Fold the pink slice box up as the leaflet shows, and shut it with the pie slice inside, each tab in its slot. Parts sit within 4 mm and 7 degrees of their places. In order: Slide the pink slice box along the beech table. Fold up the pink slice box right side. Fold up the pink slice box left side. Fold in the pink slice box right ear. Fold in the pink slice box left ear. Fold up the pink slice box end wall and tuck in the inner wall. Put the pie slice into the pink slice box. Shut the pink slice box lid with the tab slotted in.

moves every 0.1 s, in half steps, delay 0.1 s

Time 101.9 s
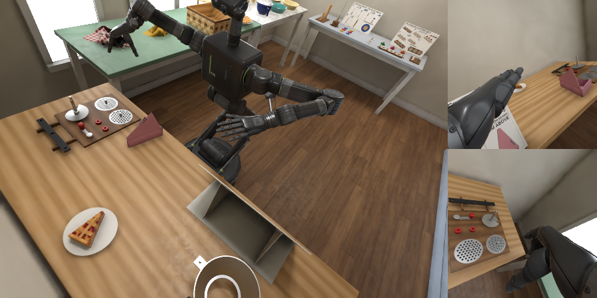C549 R407638492500600500400500494072t515488623i516606624m506544574r490540566l479539559e410614570 L537654405443582507573546550030t556396575i527357597m505347602r482355598l460377585e646632455

Lt501500500 B534547559
Lt499499500 B536551564
B539555569
B540557571
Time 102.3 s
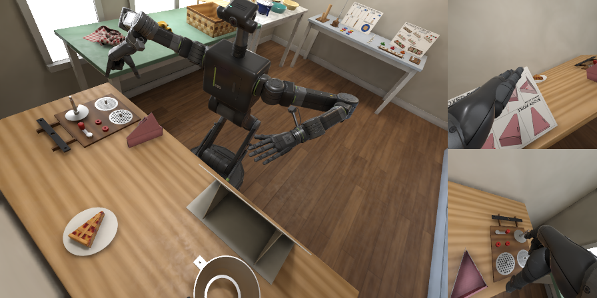C549 R421638446500600500403500476072t515488623i516606624m506544574r490540566l479539559e411614525 L565654383443582496563546562030t557396574i527357597m505347602r482355598l460377585e662632451

Lt499500500 B541558572
B541558572
B539556570
B538554567
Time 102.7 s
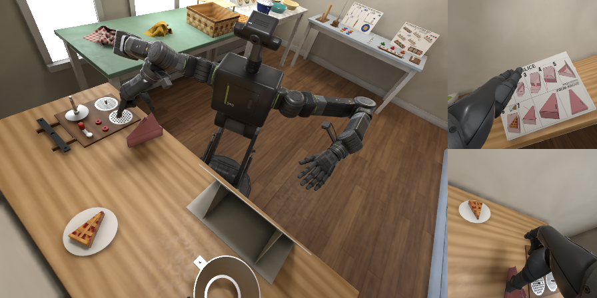C549 R449638394500600500410500456072t515488623i516606624m506544574r490540566l479539559e422614470 L603654363445582485548546574029t555396574i527357597m505347602r482355598l460377585e683632451

B535549561
B532545556
B528538548
B524532541
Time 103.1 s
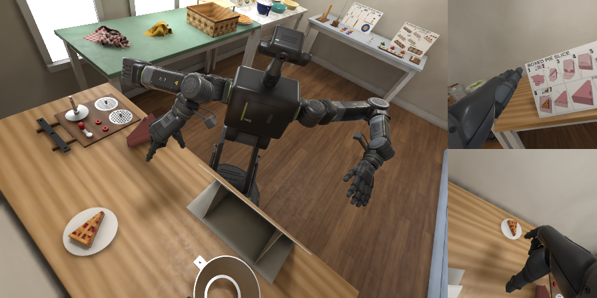C549 R481638357500600500419500441072t515488623i516606624m506544574r490540566l479539559e441614425 L637655353448582475534546582029t555396574i527357597m505347602r482355598l460377585e701632455

B519525532
B513517523
B507509512
hold
